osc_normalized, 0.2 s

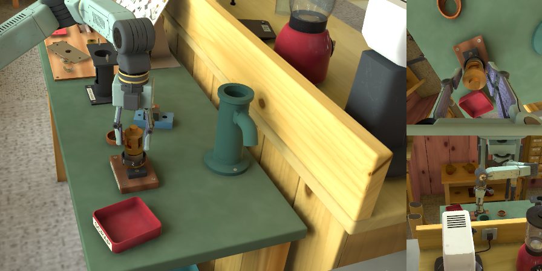R 638 -179 107, 0 0 -100, 96 -27 0, 51. Camera 495 -1085 718, 27 79 -54, 96 -27 8

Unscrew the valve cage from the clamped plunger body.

[0.000, 0.000, 0.000, -0.001, 0.000, -0.626, 0.15]
